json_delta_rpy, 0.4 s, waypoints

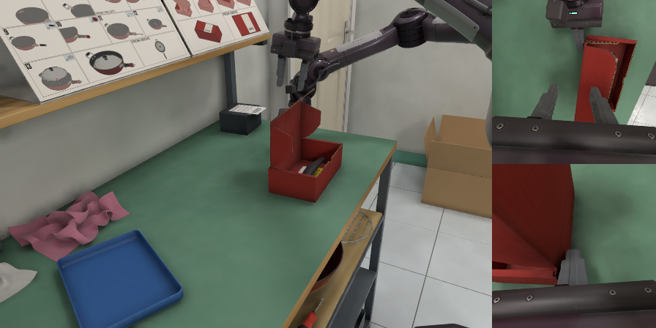R 599 -87 47, -11 76 -64, 99 8 -8, 0. L 585 -38 249, 14 0 -99, -99 1 -14, 46. Base. Camera 231 885 512, 42 -79 -44, -89 -45 -5

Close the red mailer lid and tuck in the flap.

{"right": {"position": {"x": -5.6, "y": 0.2, "z": -0.2}}, "left": {"position": {"x": -23.7, "y": 0.8, "z": -30.7}, "rotation": {"roll": 0.1, "pitch": 0.0, "yaw": -0.2}}, "base": {"forward": 0.1, "left": 0.1, "turn_left": 0.0}}
